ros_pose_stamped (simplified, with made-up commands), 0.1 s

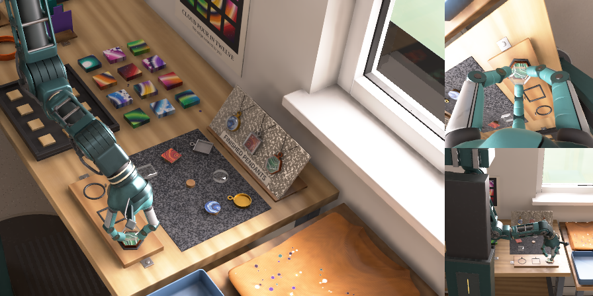R 172 -414 52, 1 -3 -100, -65 76 -3, 33, tips 0 -24 152, 21 12 152, -22 13 152. Base. Camera -185 -1383 1300, 36 62 -69, 90 -44 7
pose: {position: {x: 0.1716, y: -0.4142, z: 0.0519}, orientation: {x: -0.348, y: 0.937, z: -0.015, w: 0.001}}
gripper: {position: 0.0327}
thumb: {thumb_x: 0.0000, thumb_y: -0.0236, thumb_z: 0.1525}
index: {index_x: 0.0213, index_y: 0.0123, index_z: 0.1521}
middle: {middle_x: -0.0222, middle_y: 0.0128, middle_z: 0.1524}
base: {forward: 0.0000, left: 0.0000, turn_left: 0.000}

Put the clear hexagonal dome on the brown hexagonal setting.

pose: {position: {x: 0.1709, y: -0.4137, z: 0.0509}, orientation: {x: -0.347, y: 0.938, z: -0.003, w: -0.001}}
gripper: {position: 0.0178}
thumb: {thumb_x: 0.0000, thumb_y: -0.0182, thumb_z: 0.1502}
index: {index_x: 0.0138, index_y: 0.0076, index_z: 0.1492}
middle: {middle_x: -0.0143, middle_y: 0.0087, middle_z: 0.1493}
base: {forward: 0.0000, left: 0.0000, turn_left: 0.001}
